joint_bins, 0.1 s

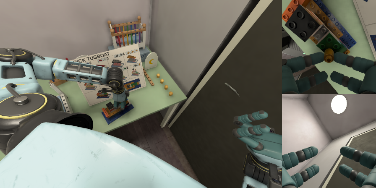R joints -29 10 6 137 -21 64 97, 298 -165 469, 16 50 85, -1 -86 51, 34, tips 19 -25 109, 19 25 109, -19 25 110, -19 -25 110. L joints 65 78 -95 131 -114 72 78, 323 273 98, 0 0 -100, 94 35 0, 11, tips 19 13 109, 19 -14 109, -19 -10 107, -19 10 107. Torso joints 733. Base. Head 29 57. Camera 112 34 661, 47 26 -84, 48 -88 0

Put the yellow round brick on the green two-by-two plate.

128 128 128 128 128 128 128 77 128 128 128 128 128 128 128 128 128 128 128 128 128 128 128 128 128 128 128 0 128 128 128 128 128 128 128 128 128 128 128 128 128 128 128 128 128 128
